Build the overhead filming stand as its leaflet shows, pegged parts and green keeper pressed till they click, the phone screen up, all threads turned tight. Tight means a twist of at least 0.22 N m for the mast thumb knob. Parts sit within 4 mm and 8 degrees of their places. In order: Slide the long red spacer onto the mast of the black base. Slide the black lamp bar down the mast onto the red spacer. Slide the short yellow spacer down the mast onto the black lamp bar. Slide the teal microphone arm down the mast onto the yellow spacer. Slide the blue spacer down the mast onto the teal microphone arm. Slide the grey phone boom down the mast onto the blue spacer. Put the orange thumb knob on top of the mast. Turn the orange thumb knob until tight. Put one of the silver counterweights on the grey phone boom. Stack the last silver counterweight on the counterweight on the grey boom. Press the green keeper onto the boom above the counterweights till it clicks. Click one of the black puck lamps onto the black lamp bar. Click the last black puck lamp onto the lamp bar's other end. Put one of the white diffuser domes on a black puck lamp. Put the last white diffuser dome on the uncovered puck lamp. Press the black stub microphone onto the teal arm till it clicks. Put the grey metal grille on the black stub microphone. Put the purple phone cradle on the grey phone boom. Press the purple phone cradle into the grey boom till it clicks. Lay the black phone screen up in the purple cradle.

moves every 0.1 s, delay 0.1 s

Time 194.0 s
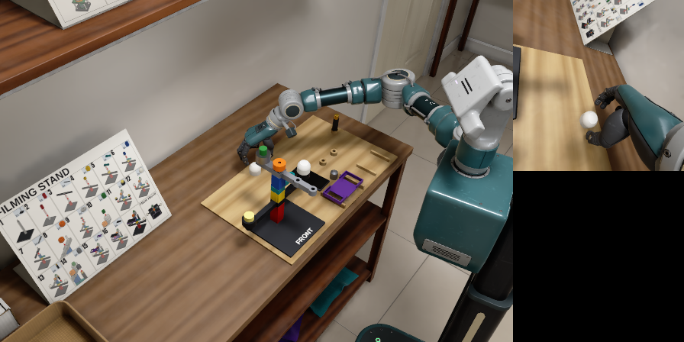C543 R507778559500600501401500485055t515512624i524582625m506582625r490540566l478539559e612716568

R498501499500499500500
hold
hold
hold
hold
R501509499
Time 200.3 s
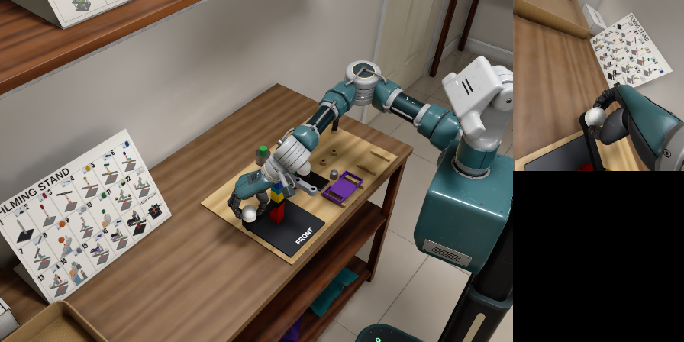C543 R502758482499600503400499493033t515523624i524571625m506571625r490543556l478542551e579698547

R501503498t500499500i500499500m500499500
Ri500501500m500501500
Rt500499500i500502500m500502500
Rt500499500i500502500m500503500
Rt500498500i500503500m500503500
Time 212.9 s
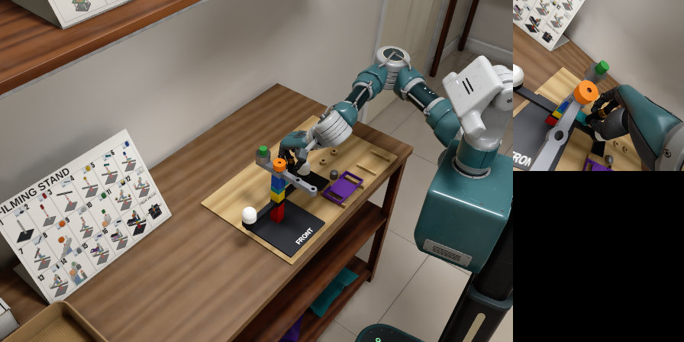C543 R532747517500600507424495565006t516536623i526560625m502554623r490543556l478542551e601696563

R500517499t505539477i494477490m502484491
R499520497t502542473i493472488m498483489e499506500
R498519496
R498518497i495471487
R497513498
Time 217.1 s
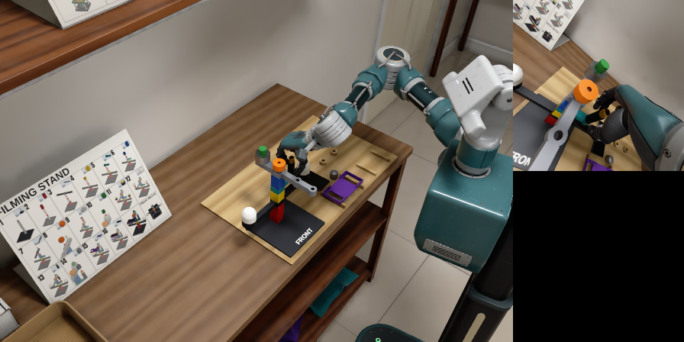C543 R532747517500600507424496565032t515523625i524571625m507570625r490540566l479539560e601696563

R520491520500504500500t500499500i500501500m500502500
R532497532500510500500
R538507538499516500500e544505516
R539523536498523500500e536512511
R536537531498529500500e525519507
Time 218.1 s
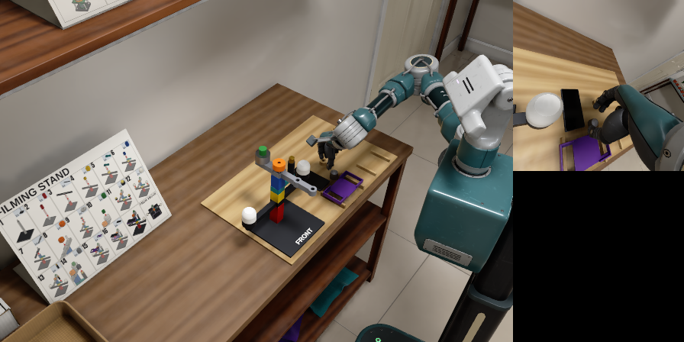C543 R563770547501600501485499599035t515522625i524571625m507572625r490540566l479539560e629708573

R514519510500514501500
R507510504500508500500
R503505502500504500500
R501501500
hold
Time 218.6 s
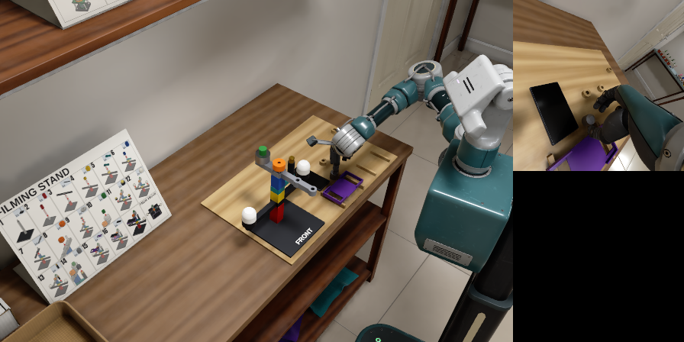C543 R570780553500600500510500599035t515522625i524571625m507572625r490540566l479539560e633713573

hold
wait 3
R500508499
R500516499500499500500
R501519499
R501517499
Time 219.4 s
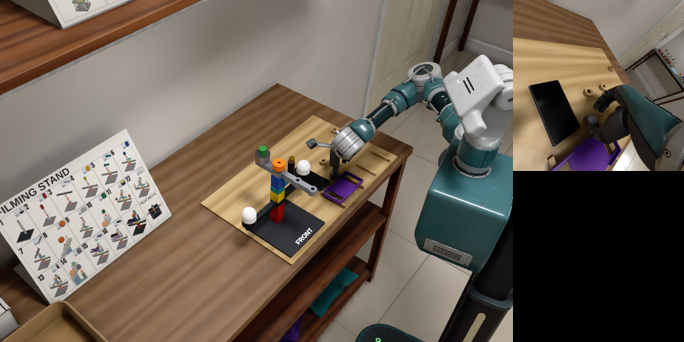C543 R570783553500600500510500599035t515522625i524571625m507572625r490540566l479539560e633714572

R500510499
hold
hold
Rt500504500i500497500m500498500
Rt500509500i500492500m500492500
Rt500506500i500489500m500488500
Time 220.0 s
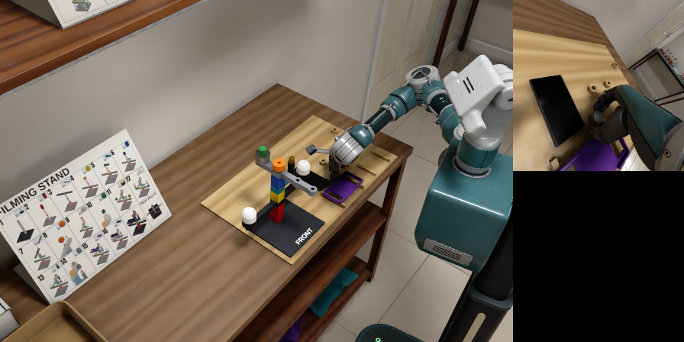C543 R570788553500600500510500600032t515524625i524570625m507571625r490540566l479539560e633716572

Rt500505500i500495500m500493500
Rt499500500i500495500m500495500
Rt500509498i500498499m500499499r500500499l500500499
Rt501517495i499494498m499495498r500500497l500500497
Rt503524492i498491497m499492496l501500497
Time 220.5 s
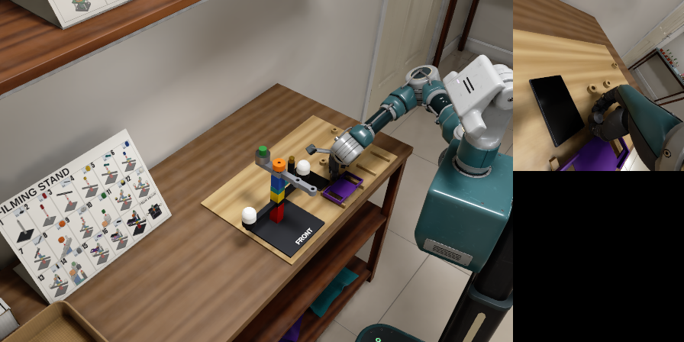C543 R570788553500600500510500600020t515528625i524562626m507564626r490540565l479539559e633716572

Rt502521493i498490497m499490496r500500497
Rt502521493i498488496m500489495r500500497l501501497
Rt502520493
Rr500500497
Rr500500497l500500498
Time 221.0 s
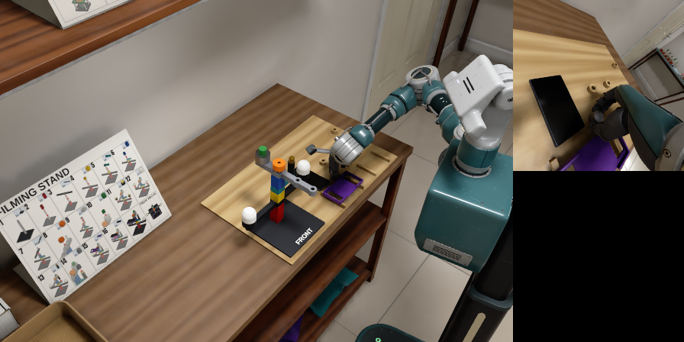C543 R570788553500600500510500600017t515531624i524563625m506564625r490540561l479540555e633716572

R501497498
R500486498r500501497l500500498
R499472497500499500500e501486501
R495458494500497500500
R491448491500494500500r499501499l500501499
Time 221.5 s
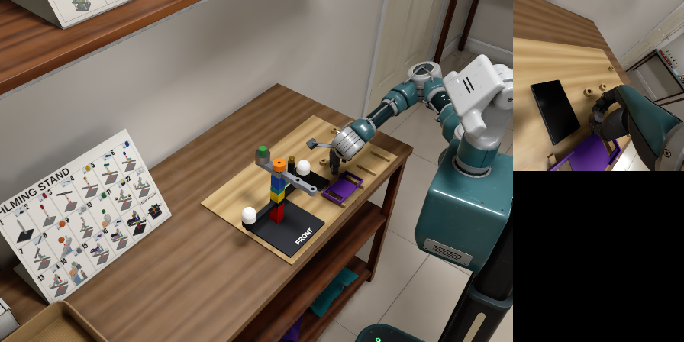C543 R570782553500600500509500600017t515531624i524563625m506563625r490541557l479540552e633713572

R486445486500490500500
R480448480500486500500
R474453475501482500500r500502499l500501499
R470457471501479500500e475453493
R467462468500476500500e476452491
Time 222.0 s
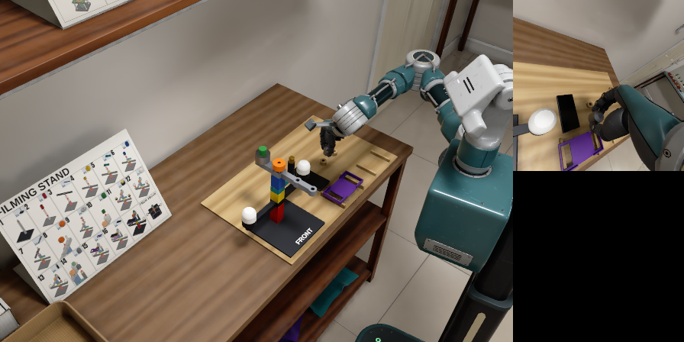C543 R559753543500600500483500599017t515531624i524563625m506563625r490542556l478541551e627703572

R464465466500475500500e476470490
R463469465499474500500
R463469466500474500500
R466471467500475500500
R469476470500478501500
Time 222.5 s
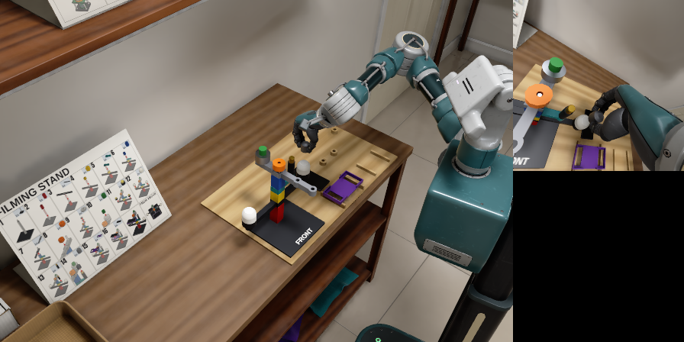C543 R541736527501600500443500582017t515531624i524563625m506563625r490543556l478541551e612686566

R479490479500485501500
R489504489500492501500e495500498
R497508495499496500500
R500505498
R501502499500500501500
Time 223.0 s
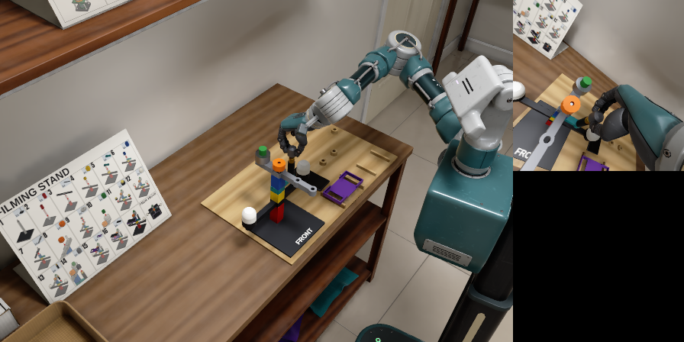C543 R531732517501600500425500566017t515531624i524563625m506563625r490543556l478541551e606684563

hold
hold
R500500498
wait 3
R501500498
R501501497501500501500
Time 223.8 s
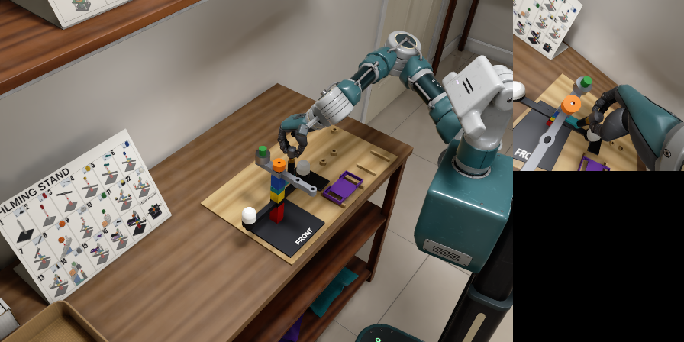C543 R531733517500600500425500566017t515531624i524563625m506563625r490543556l478541551e606684563

R501503496502500502500
R501504497
R501505498
R500505499
R500504499
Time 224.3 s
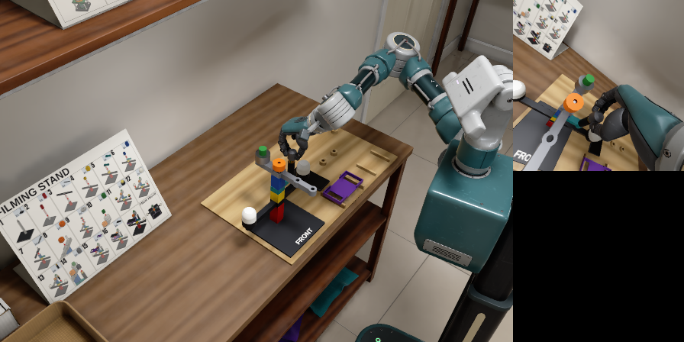C543 R532735517498600502425497566017t515531624i524563625m506563625r490543556l478541551e605685563

hold
hold
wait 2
R500504498
R500508498t502516495i499491497m500492497
R501507498t501505499i500497499m500497499
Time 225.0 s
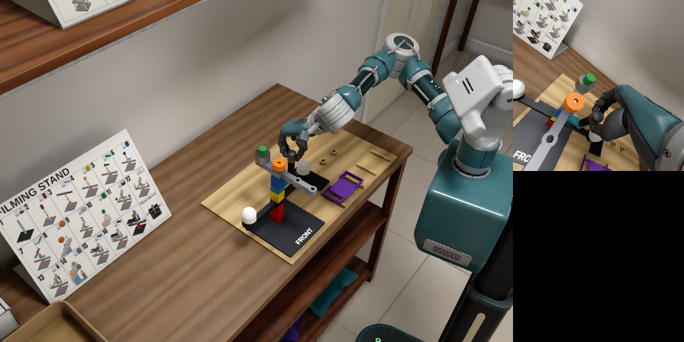C543 R532737517498600502425497566017t515531624i524563625m506563625r490543556l478541551e605686563

Rt500499500i500501500m500501500
Rt500499500i499502500m500501500
Rt500498500i499502500m500502500
Rt500498500i500502500m500502500
Rt500494500i500506500m500505500r500499501l500499501
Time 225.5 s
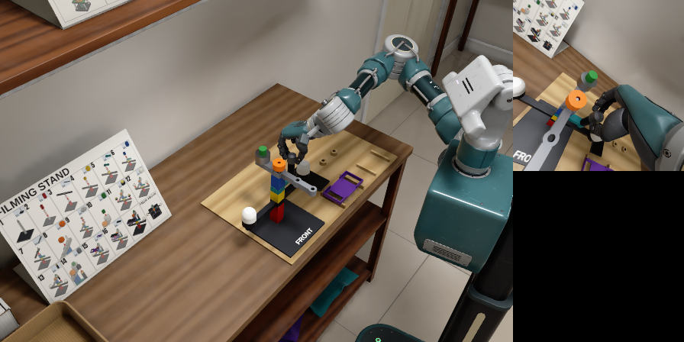C543 R532738517498600502425497566022t515529624i524565626m507566625r490543556l478541551e605687563

Rt500492500i500508500m500509500r500499502
R500499499m500506500r500498506l501498505
Rm500503500r500499504l501499504
Rr500497505
Rr500498503l500501503
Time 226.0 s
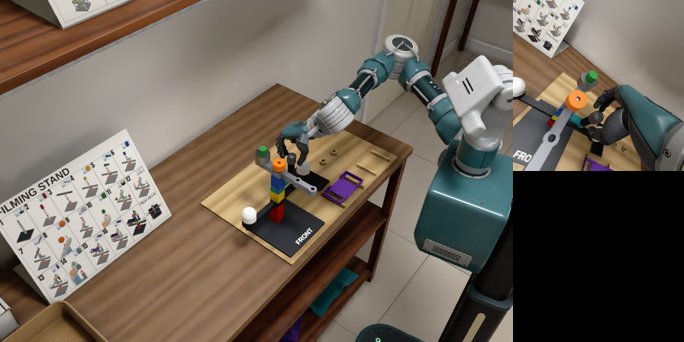C543 R532738517498600502425497566038t515521624i524573626m507574625r490541560l478539555e605687563

Rr500499503l500500503
Rr500500502
hold
Rr500501502l500500501
hold
R501498500
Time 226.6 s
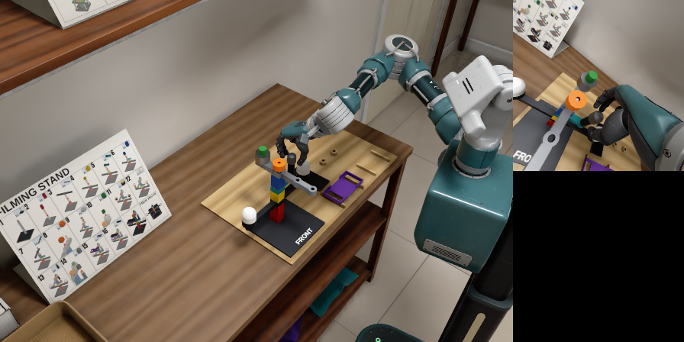C543 R532738517498600502425497566038t515520624i524574626m507574625r490540565l478540558e605687563

R507486506
R515473513500497500500t500497500i500503500m500502500l501499501
R524465521500489500500t500492500i500508500m500508500
R529466524500480500500t500486500i500513500m500513500
R527481519500473500500t500484500i500516500m500516500e561509515
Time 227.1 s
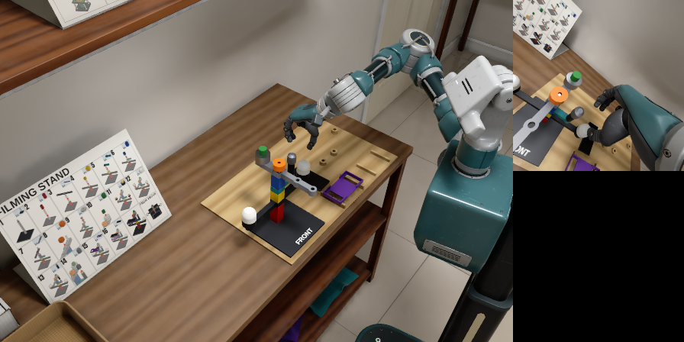C543 R539727524498600501418497557048t515516624i524578626m507578626r490540566l479539560e616685567

R520501510500468500500t500488500e553515510
R514515503500466499500
R511521500500465499500
R510523499500465500500
R511524499501465500500
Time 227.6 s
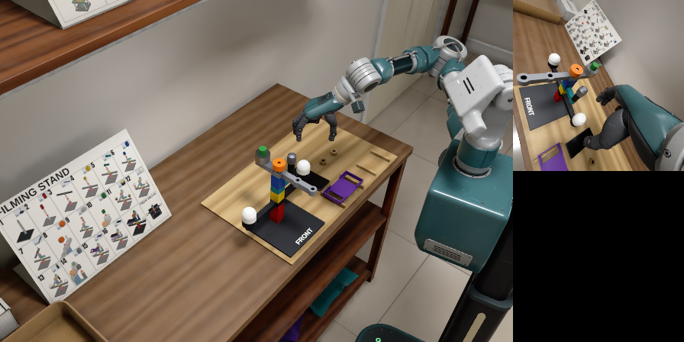C543 R548729529498600500400498506075t515502624i524592626m507592626r490540566l479539560e642693573

R511524499501465500500
R511523499500466500500
R511523499500466500500
R511523499501465500500
R511524499501465500500
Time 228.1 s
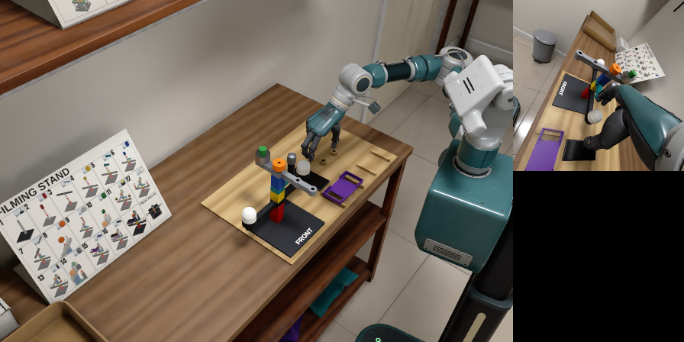C543 R554744529499600499421499439076t515501624i524592626m507592626r490540566l479539560e649701573

R511524499500465500500e489507501
R511523499500465500500e486506501
R511523499501465500500e483507501
R511524498501465500500
R510523499501466500500
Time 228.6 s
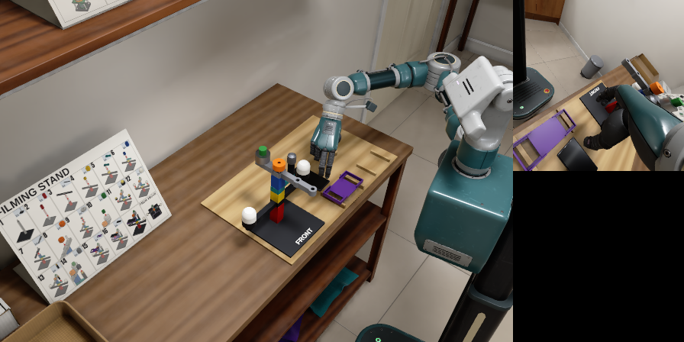C543 R560757529499600499474499403076t515501624i524592626m507592626r490540566l479539560e643706573

R511524499501466500500
R511524499501466500500
R511523499501465500500
R510523499500466500500e476508496
R510523499500467500500e479506496
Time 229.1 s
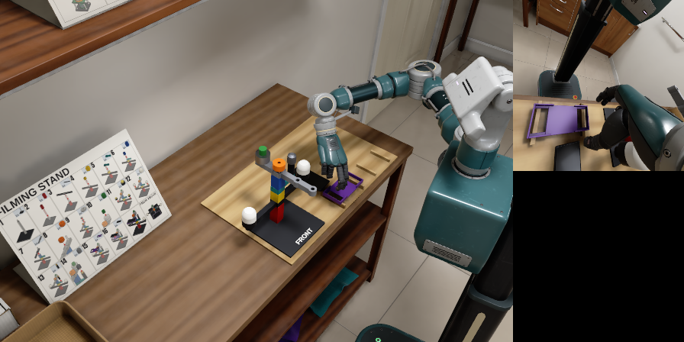C543 R566769529499600500532500405076t515501624i524592626m507592626r490540566l479539560e631712573

R510521499501469500500e481505496
R508516499501476500500
R504509499501485500500
R503505499500492500500
R502502498500496500500
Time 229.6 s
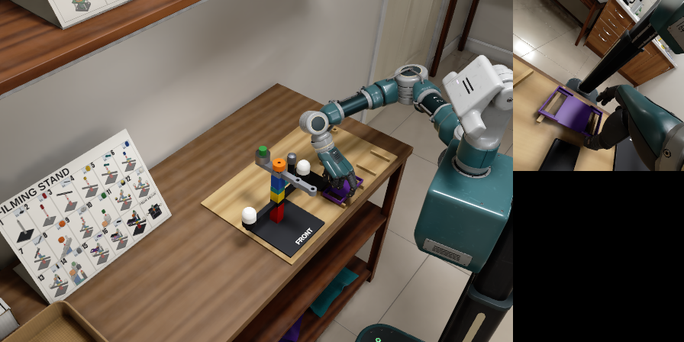C543 R570779529500600500574500433076t515501624i524592626m507592625r490540566l479539560e622714571

hold
R500500498
R500500499
hold
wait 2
R500505499
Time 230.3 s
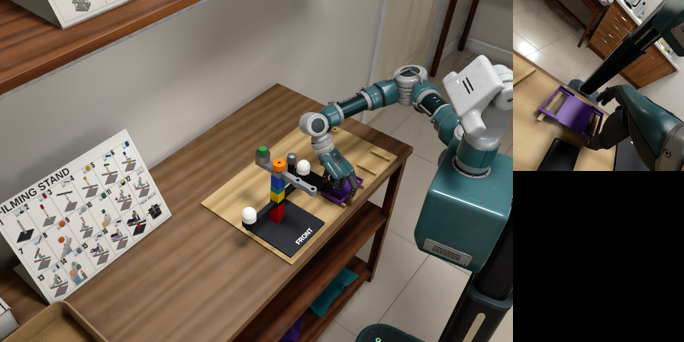C543 R570779529500600500575500434076t515501624i524592626m507592626r490540566l479539560e622715571

R499511499500500501500
R499514498
R500513498
R500508499
hold
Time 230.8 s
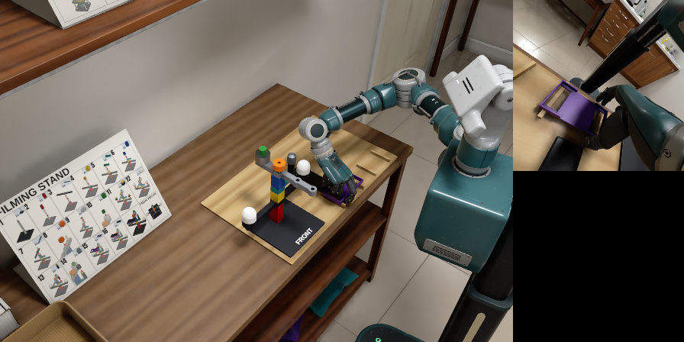C543 R570785529499600500575501434076t515501624i524592626m507592626r490540566l479539560e621717570

hold
Rt500503500i500498500m500497500
Rt500508500i500493500m500492500
Rt500511500i500489500m500489500
Rt500505500i500499500m500498500
Rt501516499i500495500m500494499r500500498l500501498
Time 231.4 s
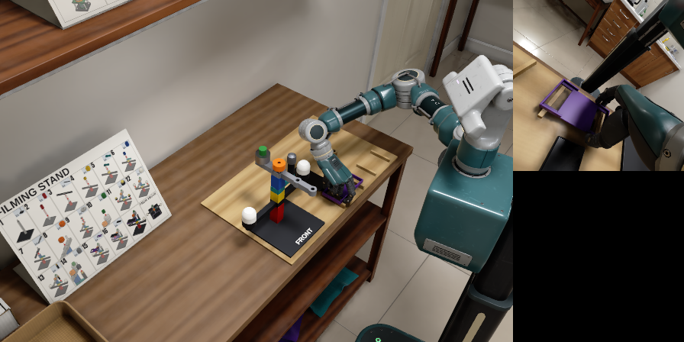C543 R570786529499600500575501434063t515507624i524585626m507585626r490540566l479539560e621718570

Rt502530496i499489499m499488497r500500497l500500497
Rt503536493i499483498m499482496l501500497
Rr500500497l501500497
Rt502537492i499480498m500479496r500500497
Rl500500498
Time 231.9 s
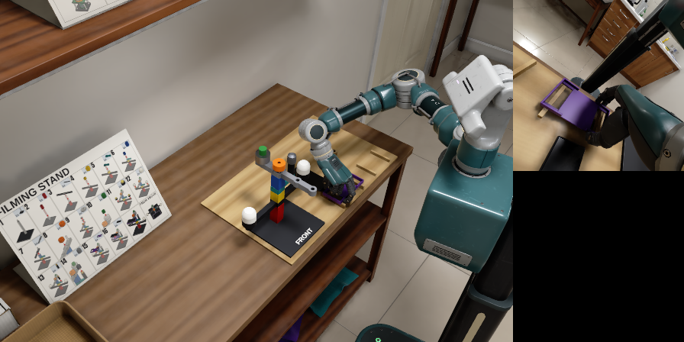C543 R570786529499600500575501434060t515510624i524586625m506586625r490540562l479539556e621718570

Rt502536492m500480496r500500497l500500498
R501497499t502534493i499483498m499482496l500500498
R501487499t502532494i499484499m499483497r500501497l500501498
R500474498t502529495i499486499m499484497l500501498
R500459498t501527495i499487499m500485497
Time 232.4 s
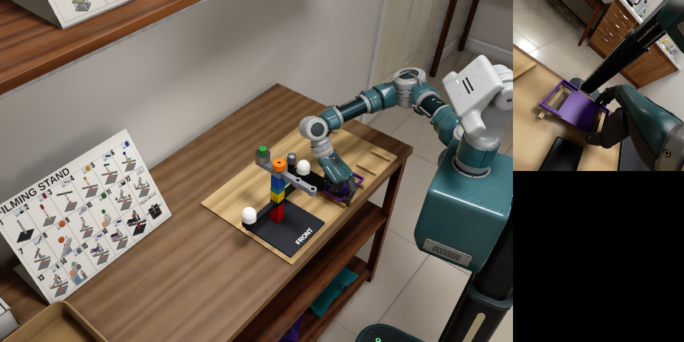C543 R570782529499600500575501434061t515510625i524585625m506585625r490540558l479540553e622717570

R500448498t501526496m500486497r499501498l500501499e503478503
R500442498l500501499e500473502
R498441496t502528495m499485497
R493442490i499486499r500502499l500501499
R487445482
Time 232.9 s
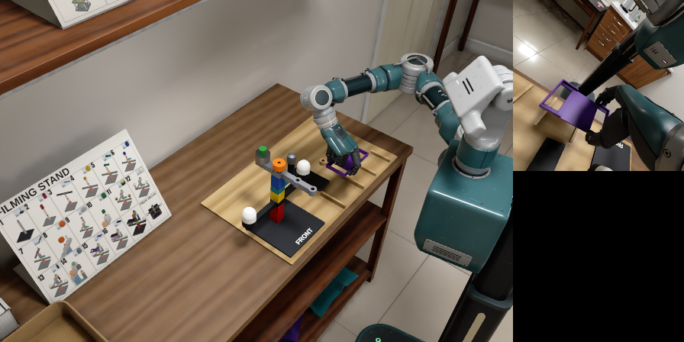C543 R569753528498600500575501434061t515509624i524585625m507585625r490542556l478541551e623706571

R479454472t502530495e468480490
R472463464e462479486
R467475458e454485480
R464486455t502529495e454491477
R463494453e452495472
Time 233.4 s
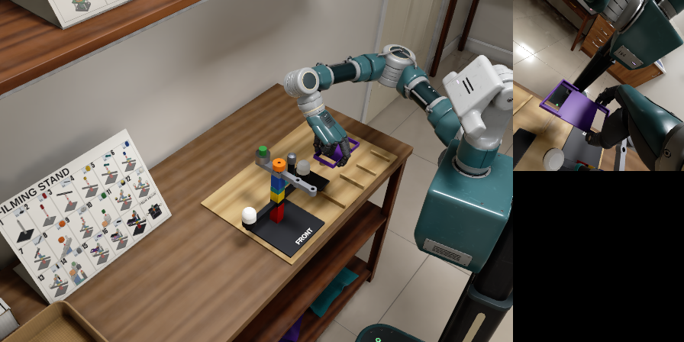C543 R555732511499600500575501434061t515509624i524585625m506585625r490543556l478542551e605695565

R463498453e456496470
R466500455500500500500e458497467
R469500460e464499468
R478499471e474499475
R487499482
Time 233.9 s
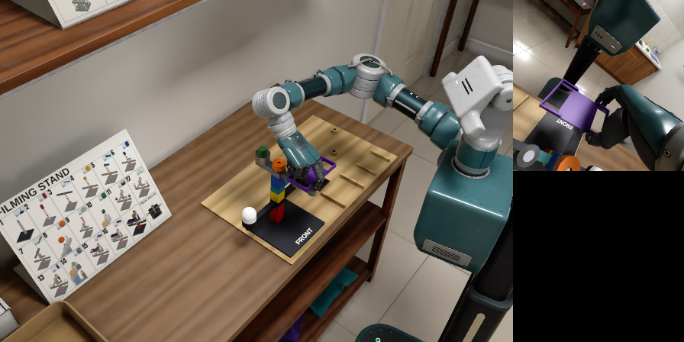C543 R536731488500600500575500434061t515509624i524585625m506585625r490543556l478542551e581693548

R493500490
R497500494
hold
hold
hold
hold
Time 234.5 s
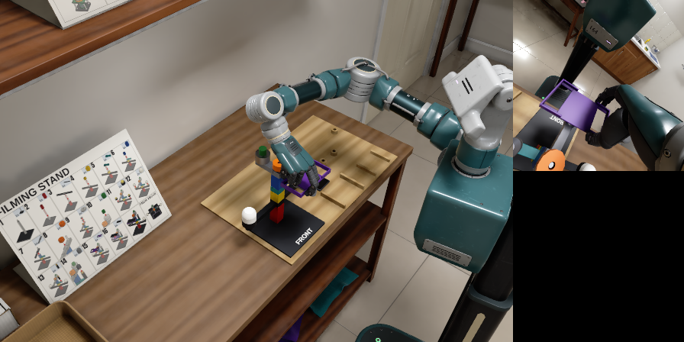C543 R533731484499600500575501434061t515509624i524585625m506585625r490543556l478542551e577692543

hold
R500501498501500500500
R500503498502500499500
R500504498502500498500
R500505499
R500505499501500500500
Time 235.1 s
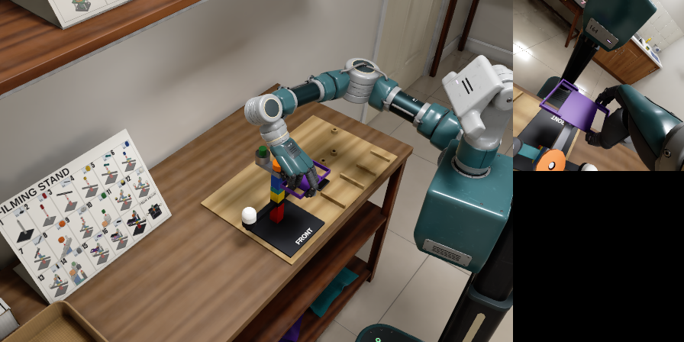C543 R533733484501600502575501434061t515509624i524585625m506585625r490543556l478542551e576693542

R501505499
R501504498
R500504499
R500505499
R500505499
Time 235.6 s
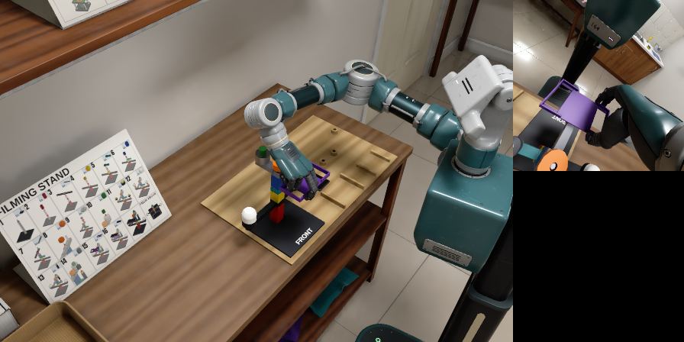C543 R533736484501600502575501434061t515509624i524585625m506585625r490543556l478542551e576694543

R500503499
R500502498
hold
R500500499t502528496i498486499m500486498
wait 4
R500500498
Rt501521498i499490500m500489499
Rt500507500i500497500m500496500
Rt500499500i500501500m500501500
Rt500499500i500501500m500501500
Rt500499500i500502500m500502500
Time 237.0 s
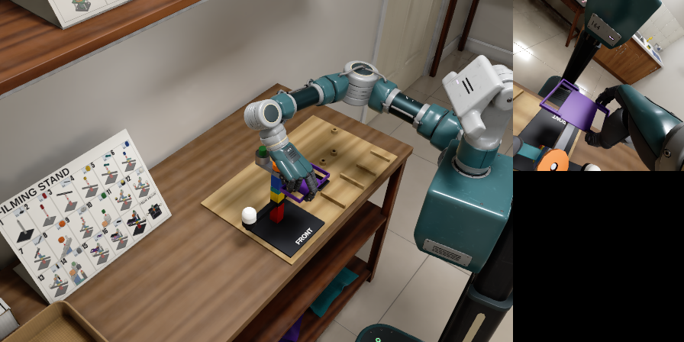C543 R533736484501600502575501434064t515508624i523587625m507587625r490543556l478542551e576695543

Rt500498500i500502500m500502500
Rt500493500i500505500m500505500r500499501l500499501
Rt500491500i500508500m500508500r500499502
Rt500494500i500505500m500506500r500498506l501498505
Rm500502500r500499504l501499504
Ri500499500r500497504l501498506
